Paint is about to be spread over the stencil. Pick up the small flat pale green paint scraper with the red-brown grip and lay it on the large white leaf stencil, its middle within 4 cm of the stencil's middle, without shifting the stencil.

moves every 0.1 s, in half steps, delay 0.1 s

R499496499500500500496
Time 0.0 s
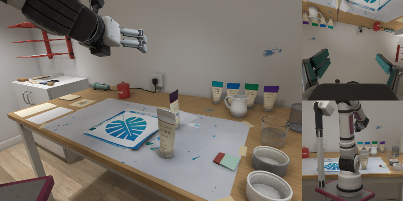C519 R479505384528532590404506527120e396441288

R511504497496498499500
R530514492491496497492
R552522489483492495500
R572532486474488492495
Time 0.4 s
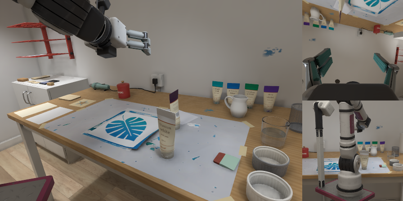C519 R485508383525538589403510523112e402441291

R579536484469488489500
R573534484467488491496
R562530485467486491500
R559530485467486491496
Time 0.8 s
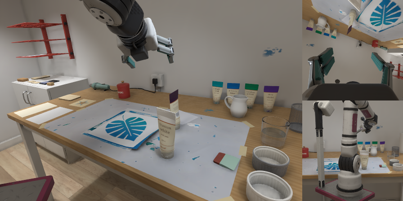C519 R501516380520557580403521509103e417441299

R558528486469488489500
R558526486467488488496
R554526488467486488500
R551526488467486491496
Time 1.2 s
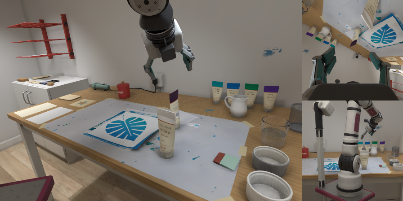C519 R514523377517573566405529492094e429443305

R548528488467488491500
R548528488469488489495
R548528488467486488500
R546530489467486488496
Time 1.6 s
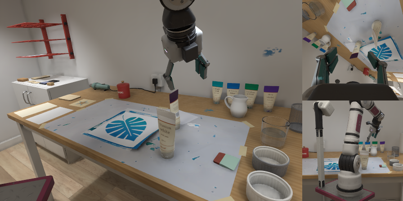C519 R525530375517586548409532475085e439447312

R545532491469488489500
R546534489467486491500
R545536488466486489500
R542538488467486488500
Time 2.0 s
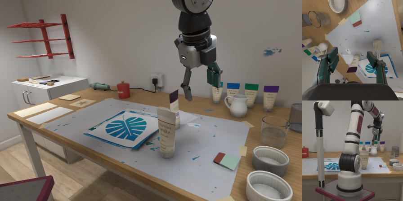C519 R536538373520594528415531457081e447453321

R541540489467486488500
R539544488467488488497
R537548491469488489500
R537552491469486489500
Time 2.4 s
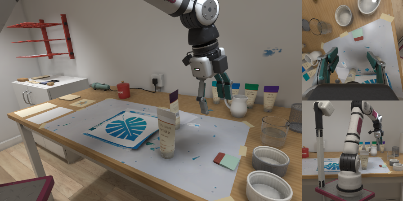C519 R545549371526596507422525442078e454460331

R534560491467486491500
R531566491466486489500
R528576491467486488500
R524586492470486488500
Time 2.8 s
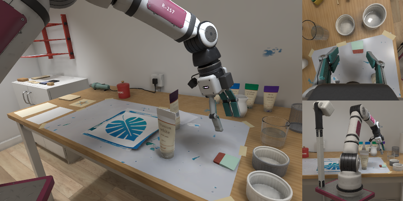C519 R552564369533593487431515429078e459470343

R517586494476490491500
R508576497486494495500
R503558497494498497500
R500542497
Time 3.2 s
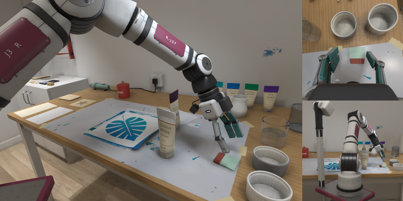C519 R555581368538590477435508424078e462481352

R499520499
hold
hold
hold
R499498499
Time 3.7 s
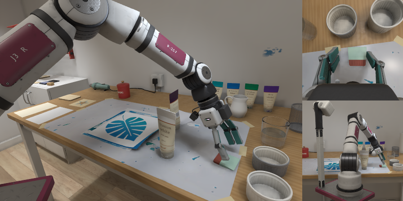C519 R555584368538589477435508424078e463482353

R496498499
R484496499500498500500
R474496498
R474496498
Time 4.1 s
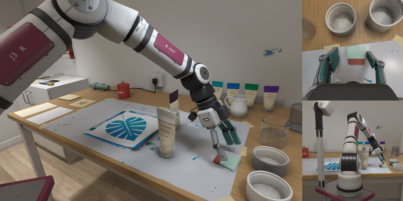C519 R552584368539589478436508423078e461480353

R480496498
R487496499
hold
hold
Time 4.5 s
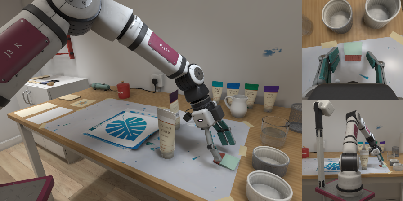C519 R550584368539589478436508424078e459479354

hold
hold
R499494499
R497492497
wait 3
R499498499
R499502499
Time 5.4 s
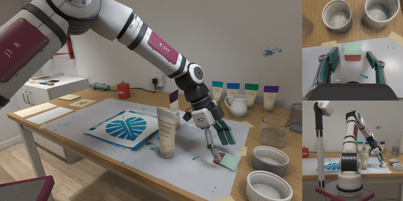C519 R550584368539589477436508424078e459479353

R497506497500498500500
R497508497
R499506499
R499506499
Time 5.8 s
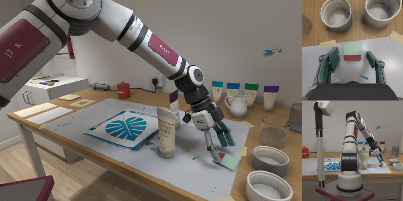C519 R549586368539589478437508423078e459480354

R497506497
R497506497
R499504499
R499504499
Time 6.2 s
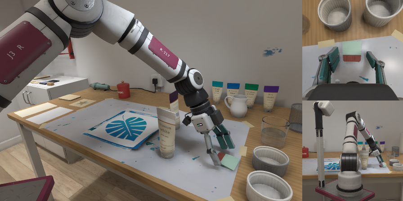C519 R549588368539589478437508423078e460481355

R499504499
R499504499
R499504499
R499504499
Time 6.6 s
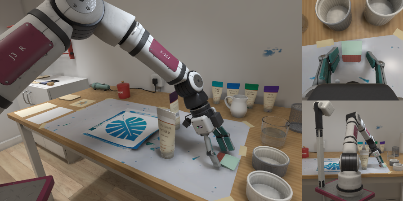C519 R549590368539589478437508423078e460482355

R500504497
R500504497
R499496499
hold
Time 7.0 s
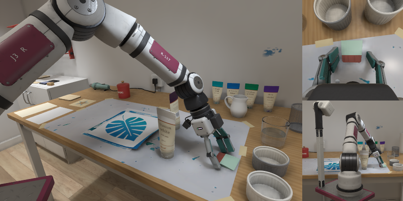C519 R549591368538590477437508423078e461482355

hold
hold
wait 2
R500492497
R500488497500498500476
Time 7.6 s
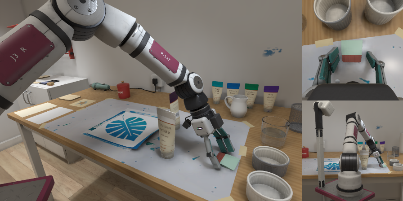C519 R549590368539590478437508423078e460482355

hold
hold
hold
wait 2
R499486499
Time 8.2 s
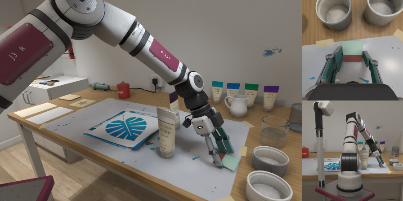C519 R549590368539590478437508422056e460482355

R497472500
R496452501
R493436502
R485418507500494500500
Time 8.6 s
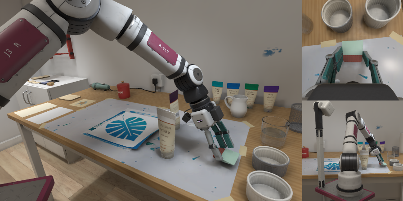C519 R549581368539590478437508422056e458477353

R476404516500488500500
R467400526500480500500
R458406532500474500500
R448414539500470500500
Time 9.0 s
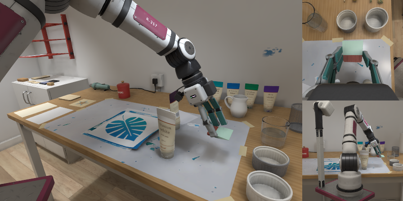C519 R542561374542589484449508414056e448465345

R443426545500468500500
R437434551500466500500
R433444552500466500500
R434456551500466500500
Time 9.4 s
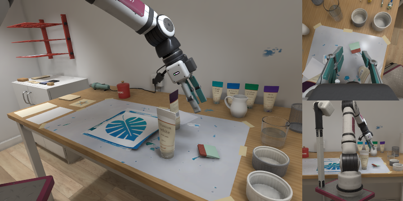C519 R529547384545589495472509404054e438456338

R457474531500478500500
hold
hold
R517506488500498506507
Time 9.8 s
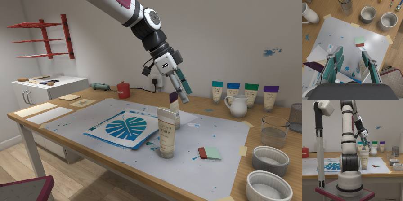C519 R523544388545589499482508402054e435454336

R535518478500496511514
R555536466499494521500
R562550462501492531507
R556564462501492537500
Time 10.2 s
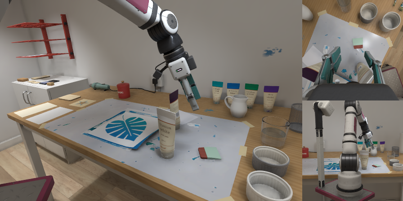C519 R534552383531595500485505401074e448459336

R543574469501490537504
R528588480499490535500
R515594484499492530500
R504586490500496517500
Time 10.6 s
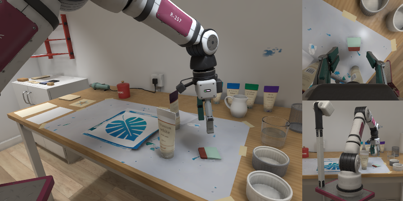C519 R541571378505600500491500400079e468474336

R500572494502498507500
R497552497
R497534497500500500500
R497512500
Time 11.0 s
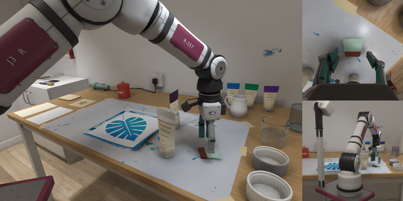C519 R541584377502600500492500400079e473480338

R499502499
hold
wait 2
R499500499
R499504499
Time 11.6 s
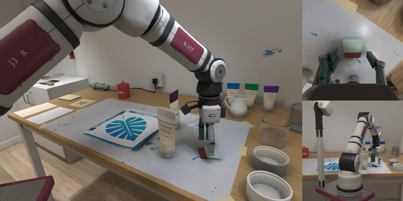C519 R541585377502600500492500400079e474480338

R499506499
R500506497500498500500
R500506497
R500504497
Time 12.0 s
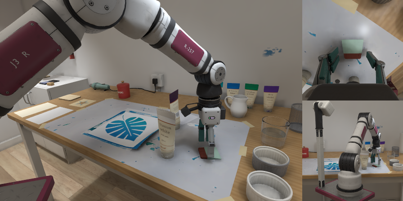C519 R541587377501600500493500400079e475481338

R499504499
R499506499
R499506499
R499506499
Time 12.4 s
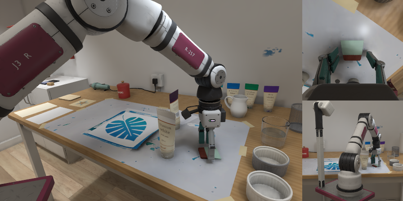C519 R541589377502600500493500400078e475482339

R499504499
R499504499
R499504499
R499504499
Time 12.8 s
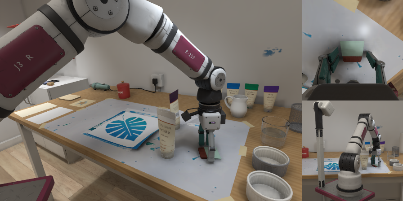C519 R541591377501600500493500400078e476483339

R499504499
R499504499
R499504499
R499496499
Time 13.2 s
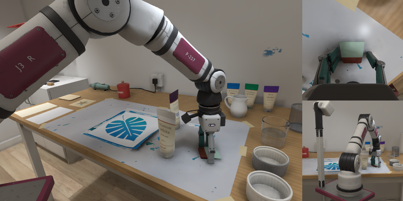C519 R541592377501600500493500400079e476484339

hold
hold
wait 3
R499492499
R499488499501500499476
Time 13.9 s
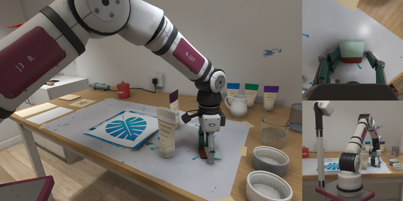C519 R541592377501600500493500400078e476483339

hold
R499494499500500500500
hold
hold
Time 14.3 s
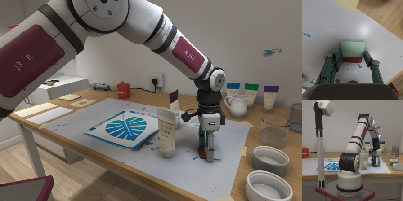C519 R541591377502600500493500400061e475483339

hold
R499484499500500500490
R499470499
R497452503
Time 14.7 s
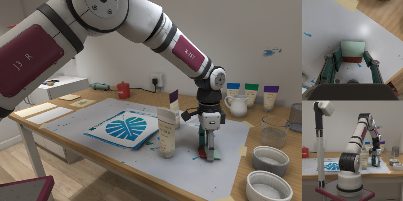C519 R541589377502600500493500400060e475482338

R494436503
R489414509501496493500
R483400514501490487500
R476398524502486480500
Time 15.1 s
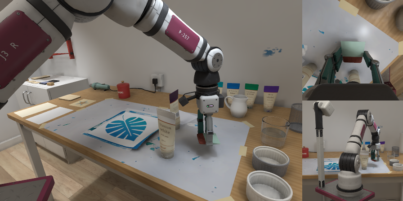C519 R539572379507600501496502400060e467472336

R469402532504484473500
R461410538507482470500
R453418543507480470500
R446428551507478473500
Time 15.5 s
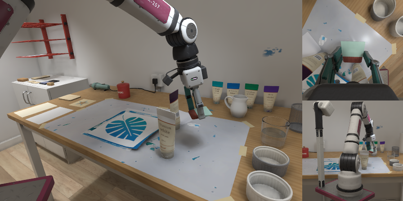C519 R532555386525597507509505401060e455462334

R437436556508476474500
R430448558508476480500
R422456564507474487500
R421470562503474494500
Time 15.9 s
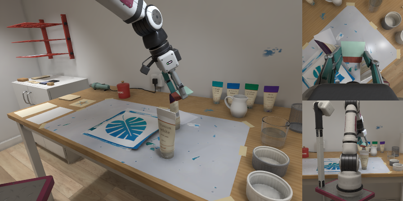C519 R516542400539590520530508405060e437452330

R415478562501472499500
R412490562500472500500
R412502562501472501500
R412514560501474501500
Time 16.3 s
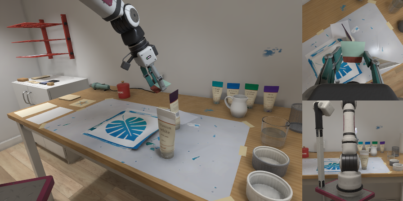C519 R497540414534590528549508413060e431450330

R415526554500474500500
R416542550499474501500
R423552545497474503500
R431564537492476509500
